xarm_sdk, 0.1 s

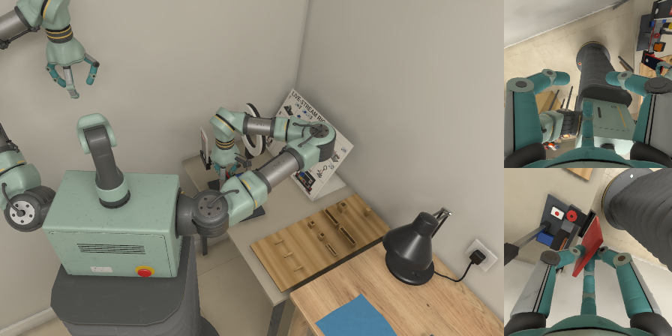R 354 -241 316, -1 -1 -100, -40 92 -1, 4, tips 0 -13 147, 6 6 145, -7 6 144. L 363 171 651, -1 0 -100, 69 -72 -1, 59, tips 0 38 139, 32 -19 139, -32 -19 139. Base. Camera -556 -273 1340, 68 -4 -73, 0 -100 6
right.set_servo_cartesian([354.2, -241.3, 316.4, -179.6, -0.6, -156.4])
right.set_gripper_position(25)
right.move_thumb(0.0, -12.5, 147.1)
right.move_index(5.7, 6.3, 145.1)
right.move_middle(-6.7, 6.3, 144.4)
left.set_servo_cartesian([362.8, 170.6, 650.6, -179.6, 0.5, 43.7])
left.set_gripper_position(353)
left.move_thumb(0.0, 37.6, 139.4)
left.move_index(32.2, -19.3, 138.6)
left.move_middle(-32.2, -18.9, 139.4)
base.move(0.0, 0.0, 0.0)

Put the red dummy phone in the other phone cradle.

right.set_servo_cartesian([362.6, -242.0, 314.2, -176.5, -4.5, -156.0])
right.set_gripper_position(0)
right.move_thumb(0.0, 1.9, 140.3)
right.move_index(-3.4, -3.6, 138.0)
right.move_middle(2.6, -1.2, 138.4)
left.set_servo_cartesian([362.8, 170.6, 650.6, -179.7, 0.6, 43.7])
left.set_gripper_position(355)
left.move_thumb(0.0, 37.7, 139.6)
left.move_index(32.5, -19.4, 138.7)
left.move_middle(-32.0, -19.2, 139.5)
